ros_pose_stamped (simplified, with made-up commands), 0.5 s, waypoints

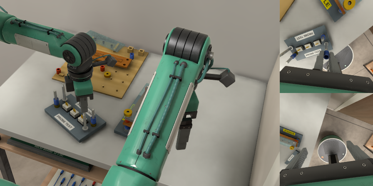R 578 11 301, 0 0 -100, 0 -100 0, 110. L 375 266 128, 0 0 -100, 12 -99 0, 15. Base. Camera 384 -531 917, 14 72 -68, 99 -15 5
right_pose: {position: {x: 0.5778, y: 0.0112, z: 0.3008}, orientation: {x: 1.000, y: 0.000, z: -0.001, w: 0.001}}
right_gripper: {position: 0.1100}
left_pose: {position: {x: 0.3748, y: 0.2658, z: 0.1283}, orientation: {x: 0.998, y: 0.059, z: 0.000, w: 0.000}}
left_gripper: {position: 0.0152}
base: {forward: 0.0000, left: 0.0000, turn_left: 0.000}

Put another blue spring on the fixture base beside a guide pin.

right_pose: {position: {x: 0.5779, y: 0.0108, z: 0.3007}, orientation: {x: 1.000, y: 0.000, z: -0.001, w: 0.001}}
left_pose: {position: {x: 0.3751, y: 0.2663, z: 0.1058}, orientation: {x: 0.998, y: 0.059, z: -0.007, w: 0.005}}
left_gripper: {position: 0.0122}
base: {forward: 0.0000, left: -0.0001, turn_left: 0.000}
